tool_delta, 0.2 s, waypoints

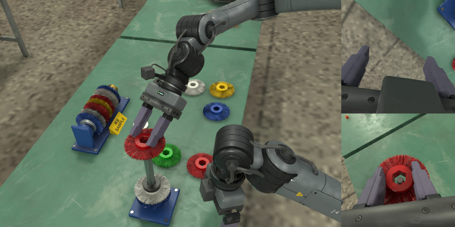R -98 564 542, -52 60 -61, -76 0 65, 44. L 61 661 391, -12 99 -3, -23 0 97, 94. Base. Camera 850, -4 67 74, 100 6 0

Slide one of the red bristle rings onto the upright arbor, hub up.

R485500511500500500490 L500500500
